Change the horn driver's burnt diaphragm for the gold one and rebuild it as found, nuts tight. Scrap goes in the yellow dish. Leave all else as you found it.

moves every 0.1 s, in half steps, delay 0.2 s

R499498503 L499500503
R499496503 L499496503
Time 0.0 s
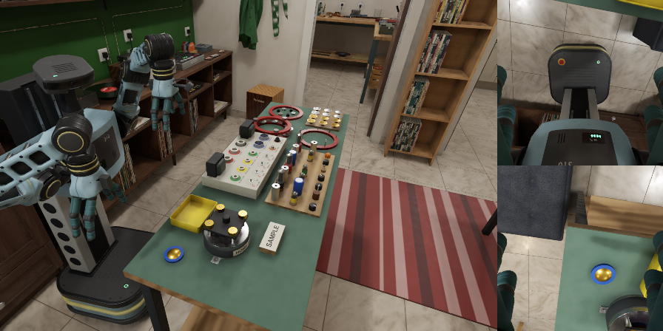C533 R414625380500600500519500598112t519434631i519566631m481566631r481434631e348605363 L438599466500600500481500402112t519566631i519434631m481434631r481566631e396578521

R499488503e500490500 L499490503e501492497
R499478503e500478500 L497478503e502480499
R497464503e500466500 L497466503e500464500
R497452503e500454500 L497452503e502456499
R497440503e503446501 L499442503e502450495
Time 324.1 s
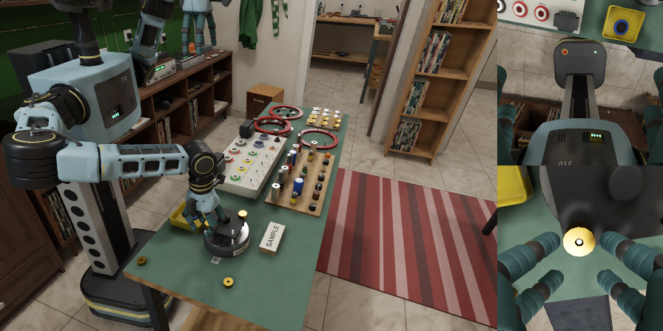C533 R476643390500600500595500469028t518478632i519523631m481522631r481478631e406572362 L467542464500600500482500402112t519566631i519434631m481434631r481566631e425521518

R511498502499418498500t500502500i500499500m500499500r500501500
Rt500510496i500487495m500487495r500513495
Rt500517492i500476489m500476489r500523489
Rt500518492i500474488m500475488r500524488
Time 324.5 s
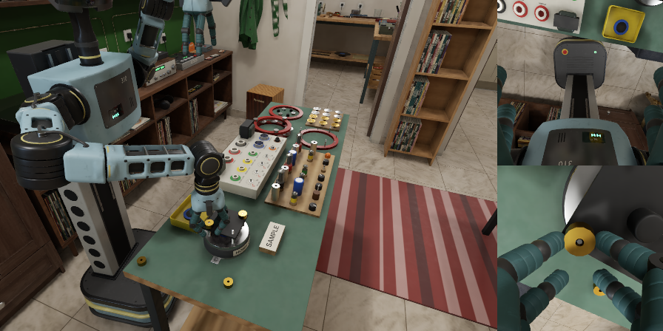C533 R478643390500600501597500525020t518482631i519518631m481517631r481484630e408573363 L467542464500600500482500402112t519566631i519434631m481434631r481566631e425521518

Rm500485493r500515493
R499496503500508500500t500515494i500478491m500491496r500509496
R492496501500548500500t500514495i500479492m500492497r500508497
R484498502500594500500t500513495i500481492m500493497r500507497e494496496
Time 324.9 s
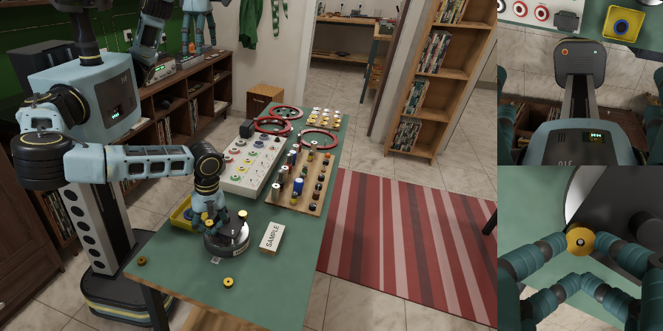C533 R478644390500600500597500525017t519484630i519517630m481506627r481495626e408573363 L467542464500600500482500402112t519566631i519434631m481434631r481566631e425521518

R478498504500632500500t500512496i500482493m500494497r500505498e489494493
R475498509500648500500t500511496i500485494m500496498r500504498e490490495
R477498512500652500500t500510497i500486495m500498499r500502499
R481498517500652500500t500509497i500488496m500499500r500501500
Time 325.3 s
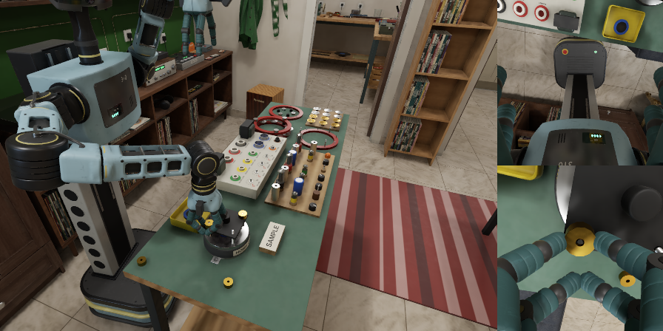C533 R475643390500600500594500465018t518483631i519517631m481506627r481494627e406572361 L467542464500600500482500402112t519566631i519434631m481434631r481566631e425520519

R484498520500652500500m500499500
R487498524500652500500t500508497i500489496m500500499r500500501
R492498526500652500500m500500499e508492506
R499498526500654500500t500507498i500490497m500501500r500499500
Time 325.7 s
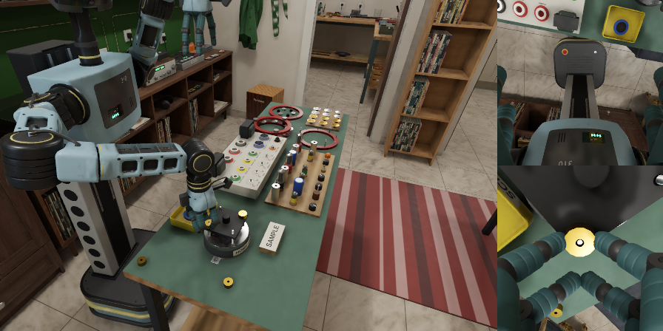C533 R473643393500600500535500406018t518483631i519517631m481507628r481493628e405572361 L467542464500600500482500402112t519566631i519434631m481434631r481566631e425521518

R503498527500654500500
R509498525500654500500t501508497i500489496m500499500r500500499
R512498521499652498500
R517498517499652498500t500506498i500491497m500499500
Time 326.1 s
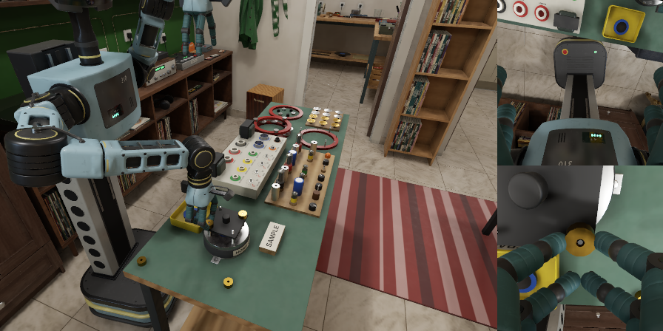C533 R473643397500600500452500412019t518483631i519518631m481508628r481492628e407571362 L467542464500600500482500402112t519566631i519434631m481434631r481566631e425520518

R520498514499652498500t500502500i500497499m500501500e522492515
R519498510500636500500t499499500i500501500m500502500r500499500
R506498506500558500500t500497500i500503500m500504500r500496501
R492498501500464500500t500495500i500505500m500506501r500494501
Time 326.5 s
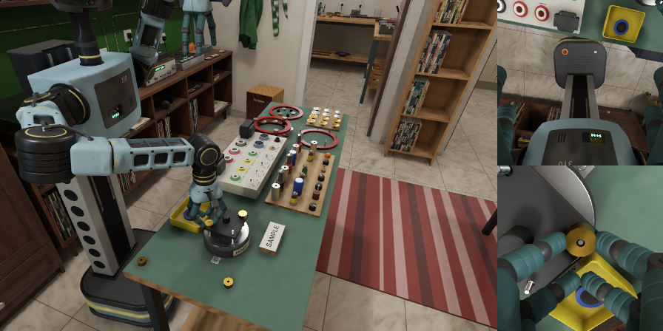C533 R476643399500600500402499478020t518482631i519519631m481508628r481492627e411570365 L467542464500600500482500402112t519566631i519434631m481434631r481566631e425520518

R482498496500392500500t500494500i500506500m500510502r500489502
R478498491500358500500t500497500i500502500m500510503r500489503
R480498486500350500500m500508502r500491502e481502488
R483498483500348500500m500505502e481502488
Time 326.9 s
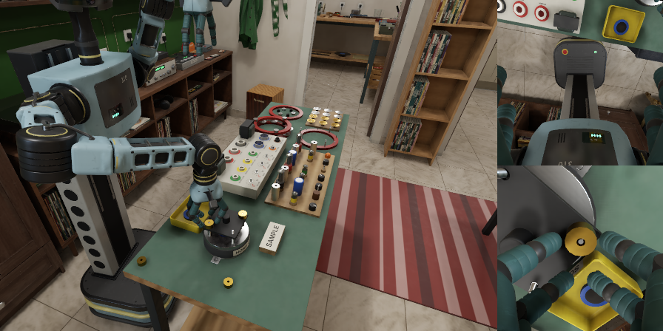C533 R475643399500600500416500446031t518477631i519524631m481517629r481483629e409571363 L467542464500600500482500402112t519566631i519434631m481434631r481566631e425520519

R488498479500348500500m500503501r500497501e484498491
R493498479500348500500
R496500478500348500500
R503498478500348500500m500501500r500499500
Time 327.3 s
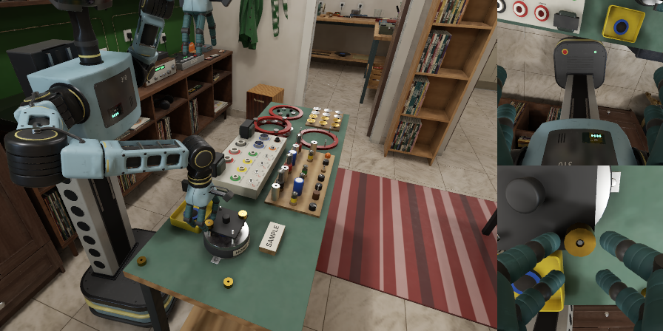C533 R473643395500600500486500401030t518477631i519523631m481522631r481478631e406571362 L467542464500600500482500402112t519566631i519434631m481434631r481566631e425520519

R508500480500348500500
R513498483500348500500
R516498486500348500500e511498507
R518498490500348500500t501505500i500495500m500495500r500505500
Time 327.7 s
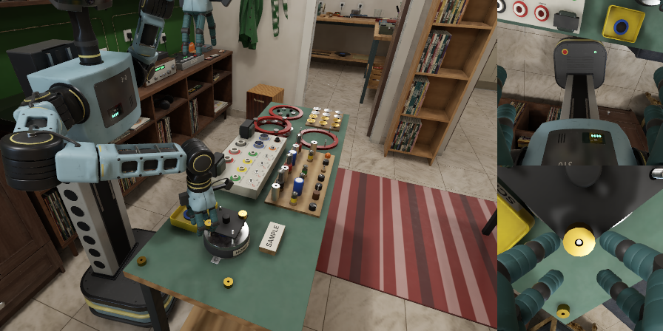C533 R474643392500600500566500425030t518477631i519523631m481523631r481477631e405573361 L467542464500600500482500402112t519566631i519434631m481434631r481566631e425520519

R521498495499346498500
R522498501499354498500t500505500i500495500m500495500r500505500
R516498503498394501500t500501500i500499500m500499500r500501500
R508498504498442501500t500511496i500484494m500485494r500515494
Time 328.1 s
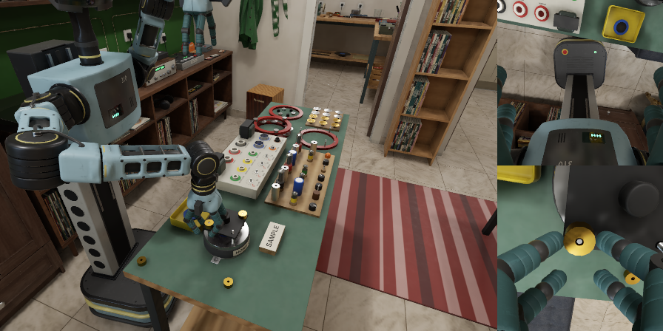C533 R477643390500600501600500500023t519481631i519519631m481518631r481481631e407573362 L467542464500600500482500402112t519566631i519434631m481434631r481566631e425520518

Rt500520491i500471486m500472486r500528486
Rt500523489i500467481m500469482r500531482
Rt500520491i500471484m500483490r500518490
Rt500519492i500472486m500485492r500515492
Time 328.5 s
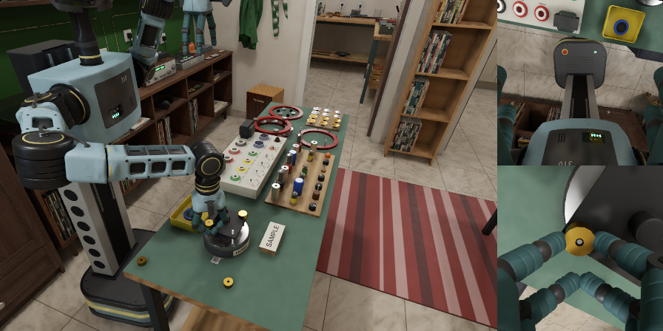C533 R478644390500600500597500526017t519484630i519516630m481505626r481495626e408573363 L467542464500600500482500402112t519566631i519434631m481434631r481566631e425520518

R494496502500526500500t500517493i500475488m500488494r500512494
R487496500500572500500t500516494i500476489m500489495r500511495
R480496503500616500500t500515494i500477490m500490495r500510495e487496492
R477496506499640498500i500478491m500490496r500510496e487494492
R476498510499648498500t500514495i500480491m500492496r500508496e487490494
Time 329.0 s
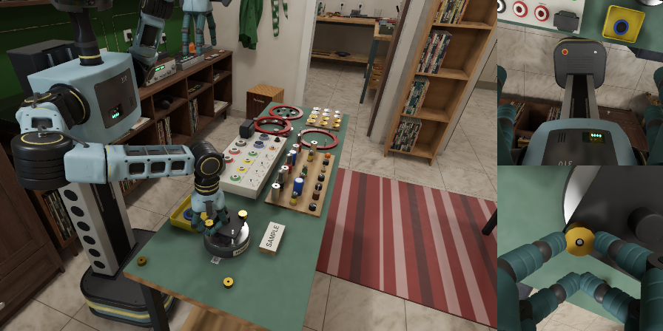C533 R477644390500600500600500505017t519483630i519516630m481505627r481494627e407573362 L467542464500600500482500402112t519566631i519434631m481434631r481566631e425520519

R478498516499652498500i500481492r500507497
R481498519502654499500t500512496i500482493m500494497r500506497
R485496522502654499500i500483493
R490498525502652499500t500511496m500496498r500505498
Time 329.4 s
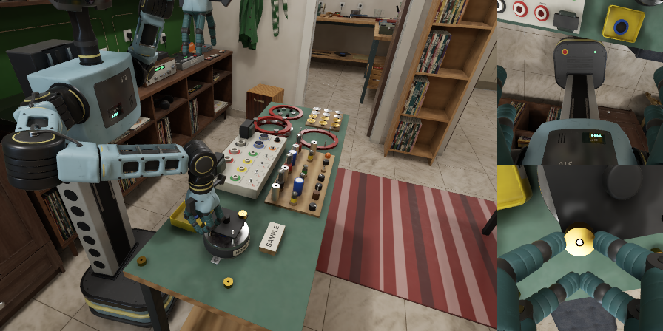C533 R474644391500600499571499430017t519483630i519517631m481506627r481494627e405572361 L467542464500600500482500402112t519566631i519434631m481434631r481566631e425520519

R495498527500652500500i500484494r500504499e511494507
R501498527500652500500t500510497i500485495m500497499r500503499e516494509
R507496525500652500500e519490512
R510498524500652500500t500509497i500486494m500497499e522494514
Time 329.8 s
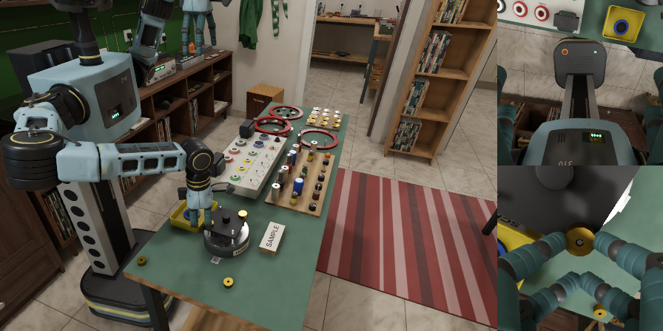C533 R472644395500600500493500400018t518483631i519517631m481506627r481493628e406572362 L467542464500600500482500402112t519566631i519434631m481434631r481566631e425520519

R515498520500652500500i500486495m500498499r500502499e522492515
R519498517499654498500t500504499i500493498m500499500r500501500
R521498512499654498500t501500500i500499500m500499500r500501500
R513498508499602498500t500498500i500502500m500502500r500498500
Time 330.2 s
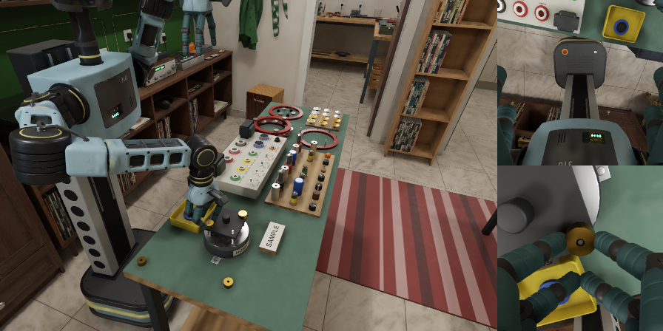C533 R474644398499600500420499440018t518483631i519518631m481507628r481493628e409570364 L467542464500600500482500402112t519566631i519434631m481434631r481566631e425520518

R499498503500510500500t500496500i500504500m500504500r500496500
R485498499500422500500t500494500i500505499m500510501r500490501
R478498493500370500500m500512502r500488502
R479498488500352500500t500498500i500502500m500510502r500490502e481500488
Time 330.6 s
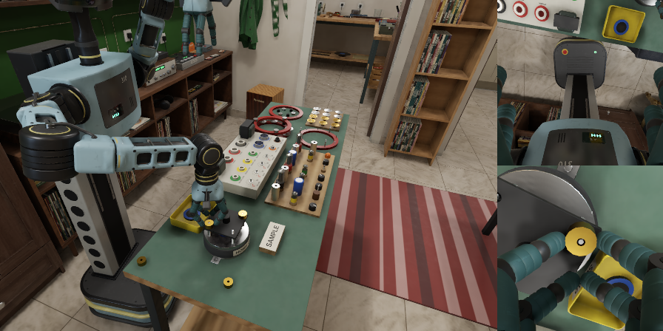C533 R476643399500600500402500481025t518480631i519521632m481509628r481491628e410571364 L467542464500600500482500402112t519566631i519434631m481434631r481566631e425520518

R482498485500348500500m500507502r500493502
R485498482500348500500m500505501
R491498480500348500500i500499500m500503501r500497501
R495498479500348500500
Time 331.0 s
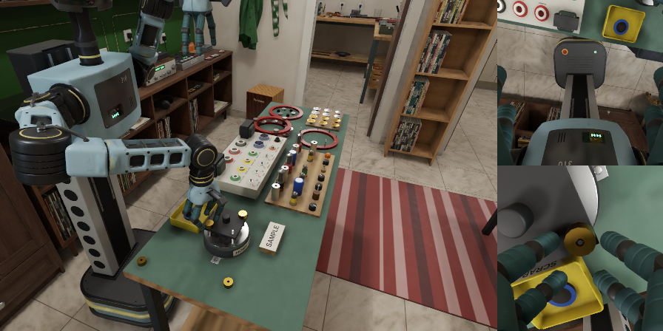C533 R473643397500600500446500416031t518477631i519524631m481520630r481479630e407571362 L467542464500600500482500402112t519566631i519434631m481434631r481566631e425520518

R500498477498348501500
R505500477498348501500e497498499
R510498481498348501500
R514498485500348500500
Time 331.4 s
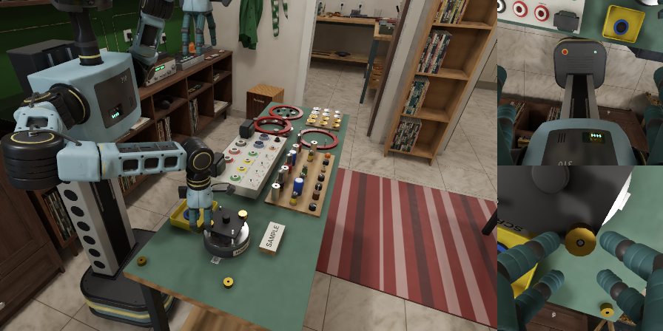C533 R473643393500600500528500404030t518477631i519523631m481523631r481478631e405573361 L467542464500600500482500402112t519566631i519434631m481434631r481566631e425520519

R518498490500348500500
R520498491500348500500t500505500i500495500m500495500r500505500
R522498496500348500500
R520500502500372500500t500505500i500495500m500495500r500505500
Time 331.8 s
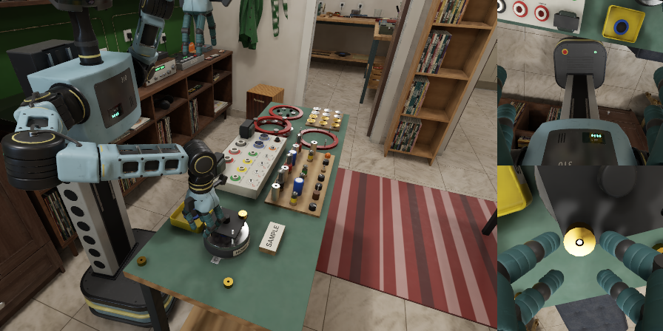C533 R475643390500600500591500459030t518477631i519523631m481523631r481478631e406573362 L467542464500600500482500402112t519566631i519434631m481434631r481566631e425520519

R512498504500418500500t500501500i500498500m500499500r500501500
Rt500511496i500483494m500484494r500516494
Rt500520491i500470484m500471485r500529485
Rt500524488i500466480m500468481r500532481
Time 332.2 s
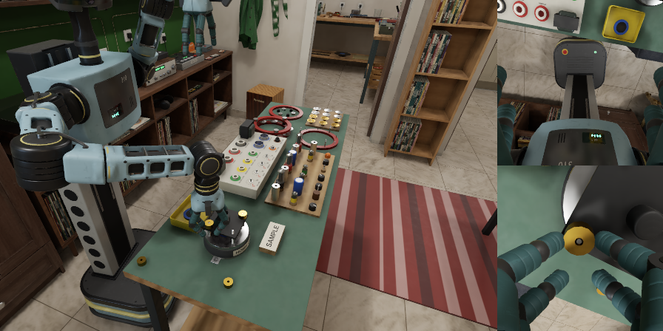C533 R478643390500600501597500523021t519481631i519518631m481518631r481483631e408574363 L467542464500600500482500402112t519566631i519434631m481434631r481566631e425520519

Rt500520490i500470483m500482489r500518489
R496496501499508498500t500519492i500472486m500485492r500515492e503494501
R492496501499548498500t500518493i500474487m500486493r500514493e497492499
R484498502500594500500t500517494i500474488m500487494r500513494e490490495
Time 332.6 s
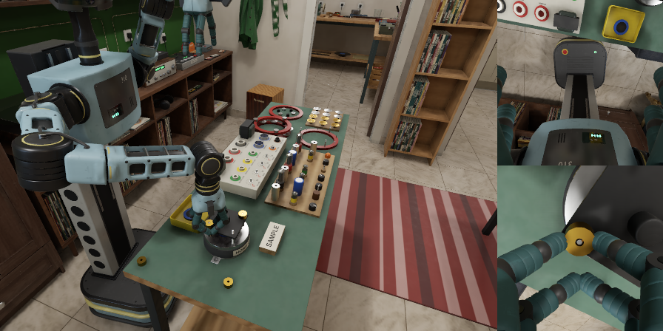C533 R478644390500600501597500525017t519483630i519516631m481505626r481495626e408574363 L467542464500600500482500402112t519566631i519434631m481434631r481566631e425520519

R478498504500630500500t500516494i500475488m500488494r500512494
R475498507500646500500i500477490m500489495r500511495
R477498512500652500500t500514495i500479491m500491496r500509496
R479498518500652500500t500513496i500481492m500493497r500507497
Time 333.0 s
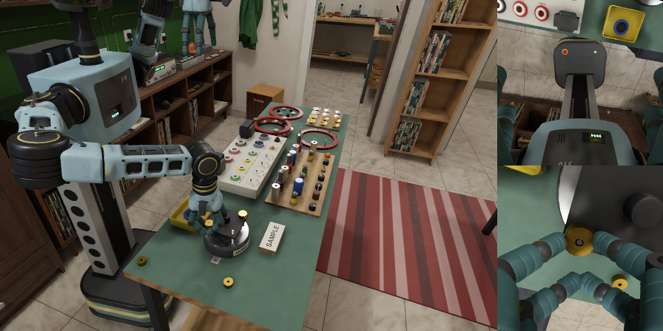C533 R476644390500600500597500476017t518483630i519516631m481506627r481495627e406572362 L467542464500600500482500402112t519566631i519434631m481434631r481566631e425520519

R482498521500652500500t500512496i500482493m500494497r500506497e497496499
R487498524500652500500t500511496i500483493m500495497r500505497e503490503
R492498526500654500500t500510496i500485494m500497498r500503498
R499498526500654500500t500509497i500486495m500498499r500502499
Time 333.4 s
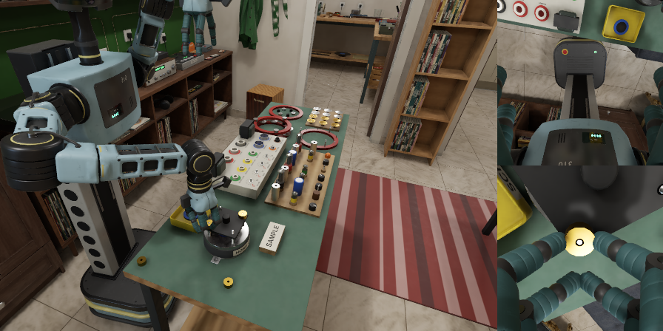C533 R473644393500600500545500411018t518483631i519517631m481506627r481494627e405572361 L467542464500600500482500402112t519566631i519434631m481434631r481566631e425520519

R503498527500652500500
R509498525499652498500
R512498523499652498500e522494514
R515498520499652498500t500506498i500489496m500498499r500502499e522490515
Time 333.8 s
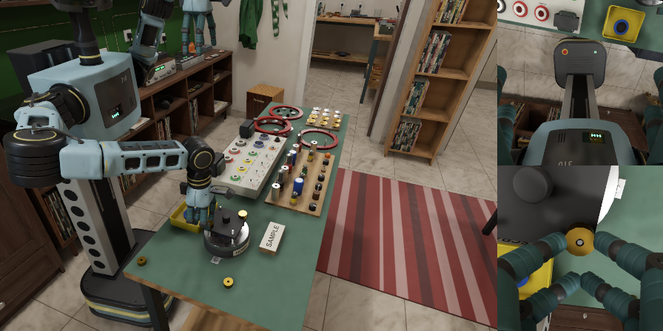C533 R473644396500600500462500408018t518483631i519517631m481507627r481493627e407572362 L467542464500600500482500402112t519566631i519434631m481434631r481566631e425520518

R520498514500652500500t500502500i500496499m500499500r500501500
R519498510502638499500t500499500i500501500m500501500r500499500
R508498506500566500500t500497500i500503500m500503500r500497500
R494498502499480498500t500495500i500505500m500505500r500495500
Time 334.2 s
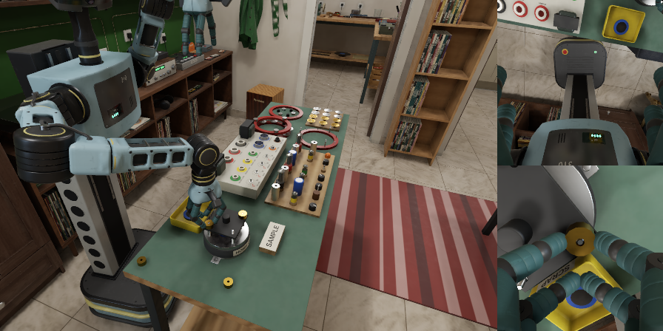C533 R476644399499600500405499469020t518482631i519518631m481507628r481493628e411570365 L467542464500600500482500402112t519566631i519434631m481434631r481566631e425520519

R484498497500410500500t500494500i500505500m500511502r500489502
R481498494500380500500t500497500i500503500m500511503r500488503
R481498490500372500500m500510503r500490503e483502489
R483498489500372500500e483502489
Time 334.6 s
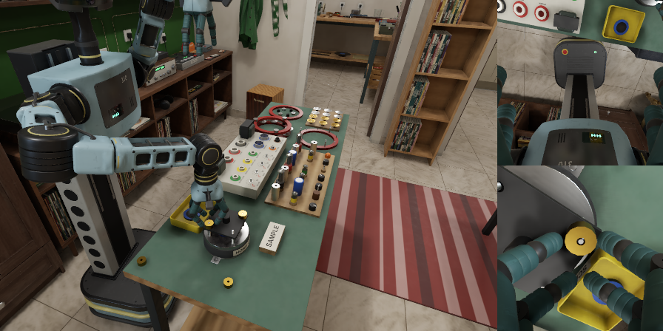C533 R475643399500600500407500462030t518477631i519523632m481514629r481486629e409571364 L467542464500600500482500402112t519566631i519434631m481434631r481566631e425520519

R486498484500372500500i500499500m500504501r500496501e484498491
R488498483500372500500t500505500i500494499m500496500r500504500
R491498482500372500500
R496498482500378500500t500505500i500494500r500505500
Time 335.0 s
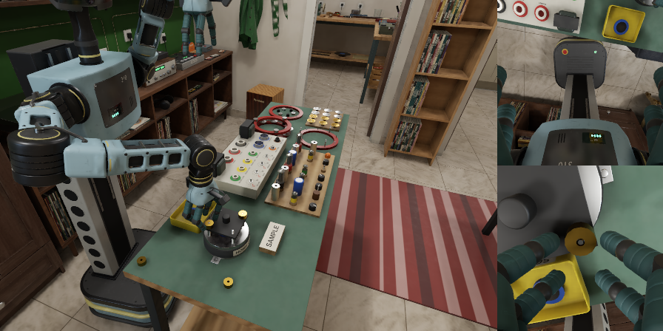C533 R473643397500600500456500410030t518477631i519523632m481522631r481478631e406571362 L467542464500600500482500402112t519566631i519434631m481434631r481566631e425520519

R498498488498412501500t501500500i500498500m500499500r500501500
R500500494498450501500t500511496i500483494m500485494r500515494
Rt500521490i500469483m500470484r500530484
R499498503t500525487i500464478m500466479r500534479
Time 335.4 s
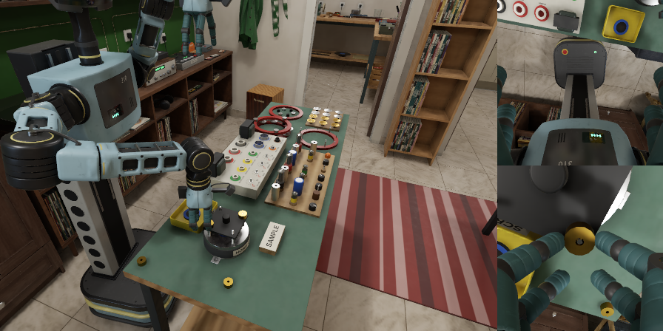C533 R472643394500600500516500401022t519481631i519518631m481517631r481483631e405572361 L467542464500600500482500402112t519566631i519434631m481434631r481566631e425520518

Rt500522490i500468481m500479487r500521487
Ri500468482m500481488r500520488
R498496505500522500500t500519492i500471484m500483490r500517490
R498498511501560497500i500472485m500484491r500516491
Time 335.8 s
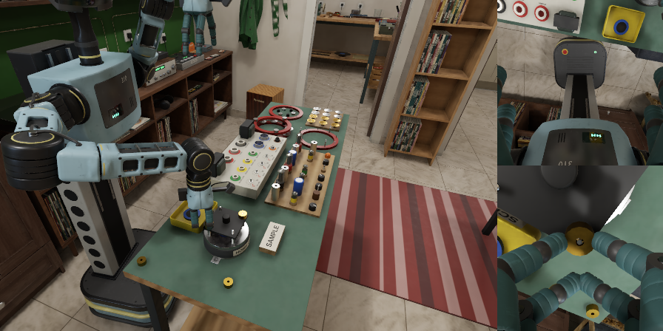C533 R472644394500600500521500402017t518483630i519516630m481505626r481495626e405572361 L467542464500600500482500402112t519566631i519434631m481434631r481566631e425520518

R498498520501598497500t500518493i500473486m500485492e508492506
R502498523499620498500t500517493i500473487r500515492
R505496521500628500500i500474487m500486492r500514492
R509496520500628500500t500516494i500475488m500487493r500513493
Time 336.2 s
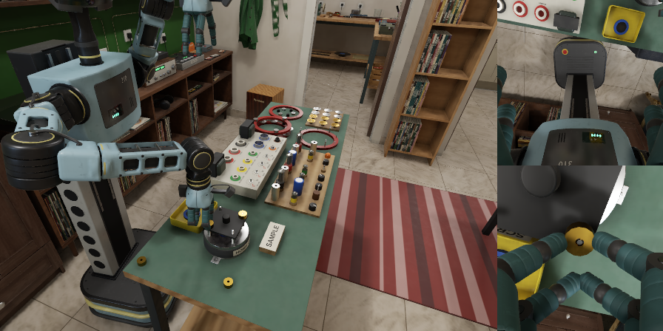C533 R472644396500600500478500402017t518483630i519516630m481505626r481495627e406571362 L467542464500600500482500402112t519566631i519434631m481434631r481566631e425520518

R511498519500628500500
R514498516500628500500t501515494i500476489m500488494r500512494
R517498513500630500500m500489494e520492514
R519498510499630498500t501514495i500477490m500489495r500511495
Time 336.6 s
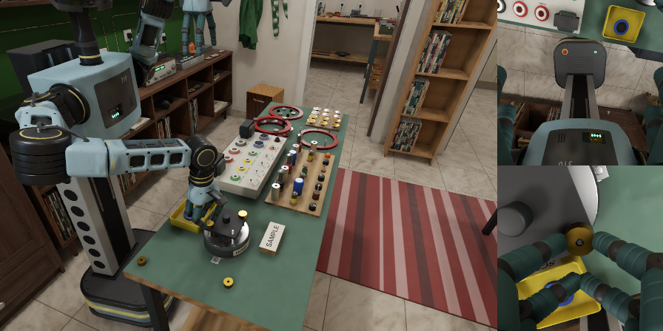C533 R474644398499600500419499441017t518483630i519517631m481505627r481494627e409571363 L467542464500600500482500402112t519566631i519434631m481434631r481566631e425520519

R515498507499608498500m500490495r500510495
R510498505499570498500t501513495i500478490
Rm500491495r500509495
Rt501512496i500479491m500492496r500508496
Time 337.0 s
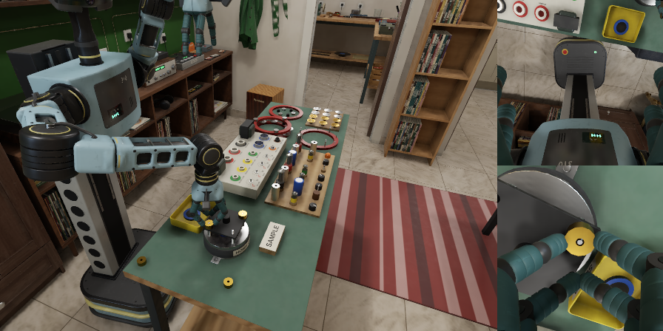C533 R477644400500600500400500499018t517483630i519517631m481506627r481494627e411570365 L467542464500600500482500402112t519566631i519434631m481434631r481566631e425520518

Rt501511497i500480492m500493497
Rt501510497i500481492m500494497r500507497
R499498496500498500500t501507498i500486495m500495498r500505498
R497498497500486500500t500503499i500495498m500498499r500502499
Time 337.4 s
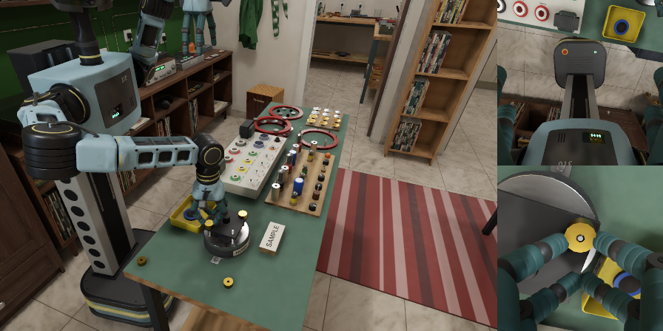C533 R477643400500600500400500504017t517484631i519517631m481506627r481494627e412570365 L467542464500600500482500402112t519566631i519434631m481434631r481566631e425520518

R492498496500470500500t500499500i500501500m500501500r500499500
R488498496500438500500t500497500i500503500m500503500r500497500
R483498495500410500500t500495500i500504500m500505500r500495500
R481498494500390500500t501494500i500504500m500511502r500489502
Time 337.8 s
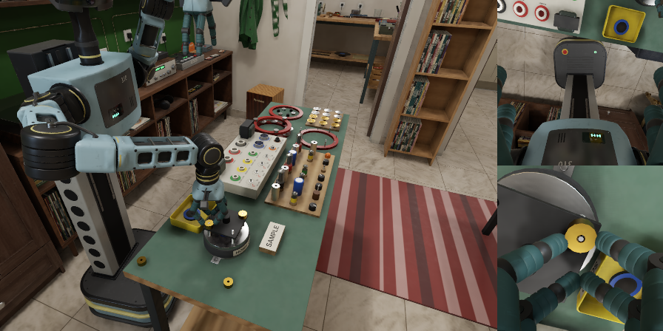C533 R477643400500600500400500490022t517482631i519520631m481508627r481492628e411571365 L467542464500600500482500402112t519566631i519434631m481434631r481566631e425520518

R481498494500388500500t501503501i500495500m500507504r500493504e486502490
R486500496498416501500t501511497i500483495m500491498r500510498e492500494
R491500499498450501500t501504500i500495500m500501502r500500502e497496499
Rt500506498i500490497m500494498r500507498
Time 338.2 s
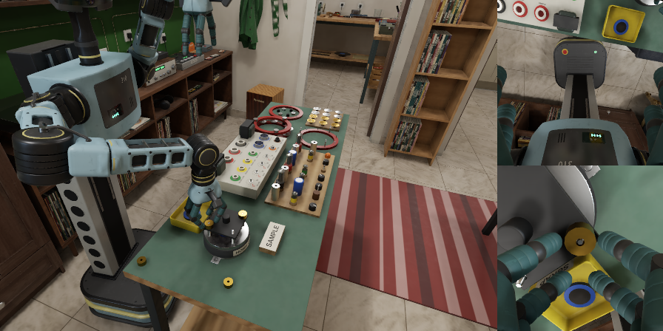C533 R474643398500600500423500436020t518482631i519518631m481513630r481487630e408571363 L467542464500600500482500402112t519566631i519434631m481434631r481566631e425520519

R498498501500496500500t500516493i500475488m500483491r500517490
R501498504500520500500t500522490i500467482m500474484r500525484
R504498505500544500500t500518492i500472485m500483490r500516490
R507498508499562498500t500517493i500474487m500485492r500514492
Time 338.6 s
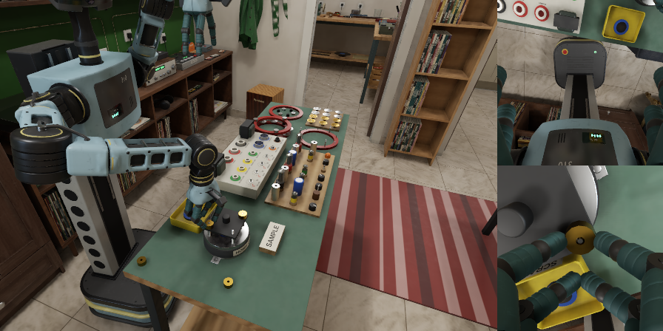C533 R474643398500600500427499432018t519483630i519517631m481506627r481495627e408571363 L467542464500600500482500402112t519566631i519434631m481434631r481566631e425520519

R509498507499570498500t500515495i500475489m500487494r500512494
R509498507499572498500i500477490m500488494r500511494
R509498507500572500500t500514495i500478490m500489494r500511494
R510498505500574500500t500512495i500479491m500490495r500509495
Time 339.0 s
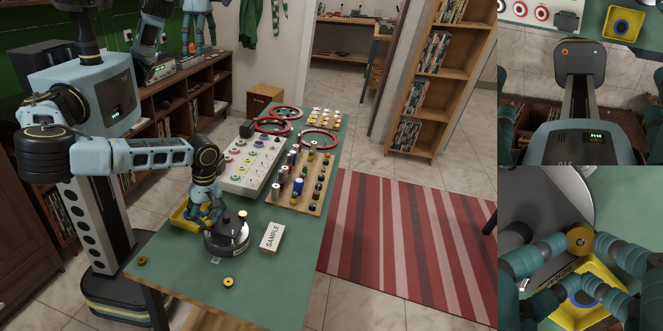C533 R475644399500600500407500462017t518484630i519517631m481506627r481495627e410571364 L467542464500600500482500402112t519566631i519434631m481434631r481566631e425520519

R510498503500570500500t501511496i500481493m500492497r500507497
R508498504500552500500t501510496i500482493m500494497r500506497
Rt502510497i500483494r500506498
Rt501509497i500484494m500495498r500505498
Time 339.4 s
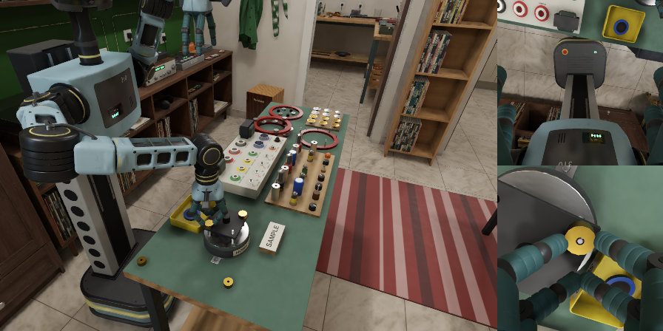C533 R477643400499600500400499499018t517483630i519517631m481506628r481494627e411571365 L467542464500600500482500402112t519566631i519434631m481434631r481566631e425520519

R499498496i500485494m500496498r500504498
Rt501507498i500486495m500497499r500503499
R499498496499500498500i500487495m500498499
Rt501506498r500502499
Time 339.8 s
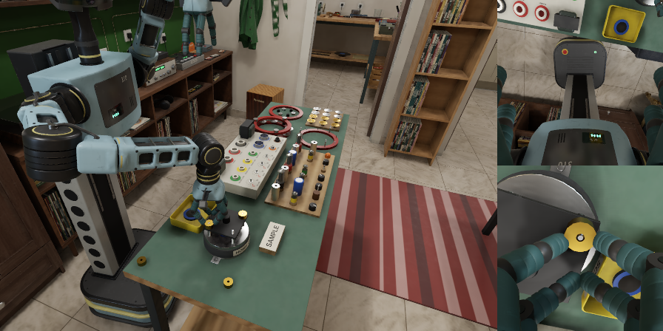C533 R477643400499600500400499504018t517483630i519517631m481507628r481494628e412571365 L467542464500600500482500402112t519566631i519434631m481434631r481566631e425520519

Ri500488496m500499499r500501499
Rt501503499i500494498m500499500r500501500
Rt500501500i500499500m500499500r500501500
Rt500498500i500502500m500502500r500498500
Rt500496500i500504500m500504500r500496500
Rt501494500i500506500m500510501r500489501
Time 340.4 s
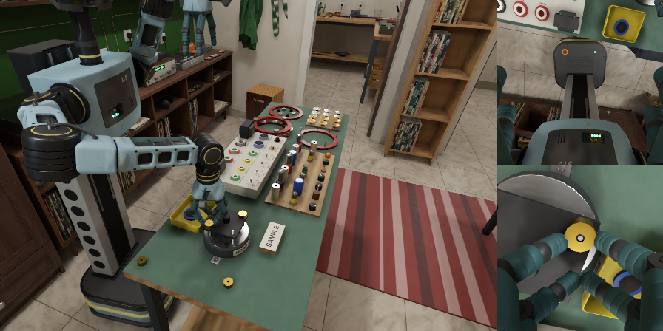C533 R477643400500600500400500504021t517482631i519519631m481508628r481493628e411571365 L467542464500600500482500402112t519566631i519434631m481434631r481566631e425520519

Rt501494500m500512502r500488502
Rt501498500i500502499m500510502r500489502
Rm500507502
Ri500499500r500496501
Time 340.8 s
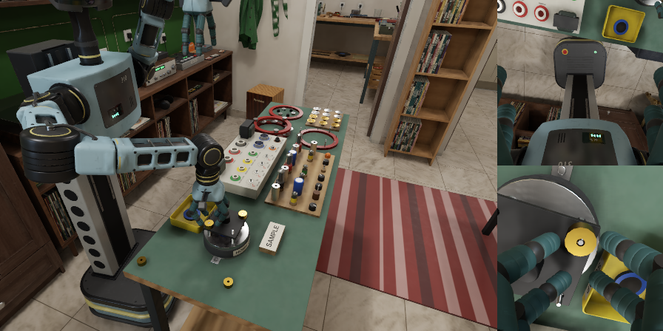C533 R477643399500600500400500504032t518476631i519524631m481518630r481482630e411571365 L467542464500600500482500402112t519566631i519434631m481434631r481566631e425520519

Rm500503501
R499488503e501490502
R498470501
R503450490500502500500r500499500
R513438472500506500500
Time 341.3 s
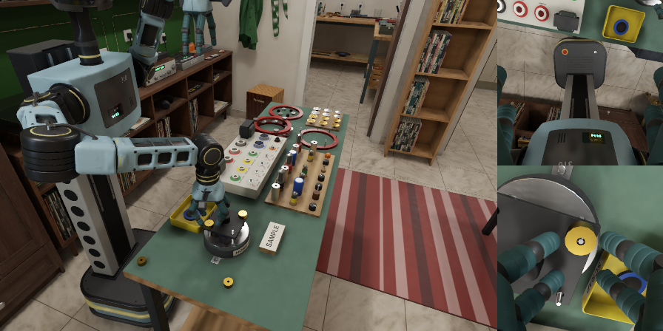C533 R477643399500600500400500504031t519477631i519523631m481522631r481478631e411570365 L467542464500600500482500402112t519566631i519434631m481434631r481566631e425520519

R526442448500508500500
R541458422500510500500
R548482407500510500500
R552508399498512501500
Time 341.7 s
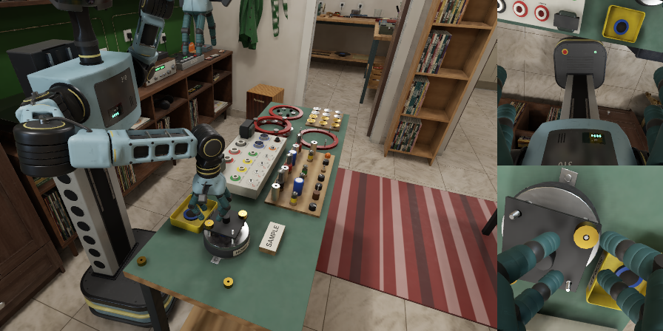C533 R480634394500600500400500507030t519477631i519523631m481523631r481477631e410568365 L467542464500600500482500402112t519566631i519434631m481434631r481566631e425520519

R549536404498512501500
R544562415498512501500
R535582431497510499500
R526598446497510499500
